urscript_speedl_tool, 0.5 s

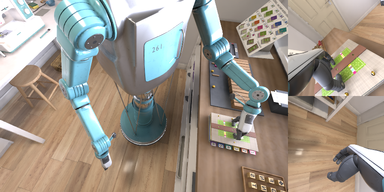R -240 845 122, -49 84 24, 40 46 -79, 40, tips 15 19 125, 21 74 125, 4 75 126. L 462 679 228, 0 100 0, 26 0 97, 22, tips 16 -21 106, 17 -73 107, 6 -44 74. Base. Camera 1464, 0 84 55, 100 0 0

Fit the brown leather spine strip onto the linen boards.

speedl(in_tool([0.000, 0.000, 0.000, 0.00, 0.00, 0.00]), a=5) # right
rq_move(147) # right
set_thumb([0.000, 0.000, 0.000]) # right
set_index([0.000, 0.000, 0.000]) # right
set_middle([0.000, 0.000, 0.000]) # right
speedl(in_tool([0.000, 0.000, 0.000, 0.00, 0.00, 0.00]), a=5) # left
rq_move(227) # left
set_thumb([0.000, -0.008, 0.000]) # left
set_index([0.001, 0.019, 0.000]) # left
set_middle([0.000, 0.000, 0.000]) # left
set_base([0.000, 0.000, 0.000])
